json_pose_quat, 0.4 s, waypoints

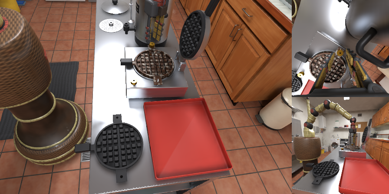R 702 -202 954, 1 0 -100, 95 32 1, 44. Camera 361 -826 1445, 29 51 -81, 92 -39 8
{"arm": {"position": [0.702, -0.202, 0.954], "rotation": [0.004, 0.584, 0.812, 0.004], "gripper": 0.044}}

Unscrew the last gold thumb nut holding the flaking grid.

{"arm": {"position": [0.702, -0.204, 0.926], "rotation": [0.002, 0.591, 0.807, 0.004], "gripper": 0.038}}
